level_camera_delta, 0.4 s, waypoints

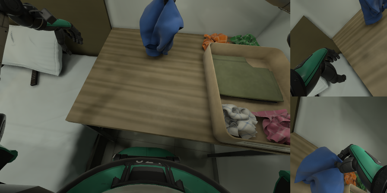R 82 197 538, 3 97 26, 14 -26 96, 1, tips 18 42 123, 20 60 126, 4 57 125, -13 51 122, -27 52 110. L -314 324 438, 0 100 -1, -30 -1 -95, 62, tips 15 -8 125, 21 -85 125, 4 -86 126, -12 -86 122, -27 -88 110. Base. Head 2 52. Camera 1253, -1 87 49, 100 1 0

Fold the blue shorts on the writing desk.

R494515455500500500499t502531483i500476490m501490495r501500500l500500500 L500499500500500500501t500500500i500500500m500500500r500500500l500500500 B500500500
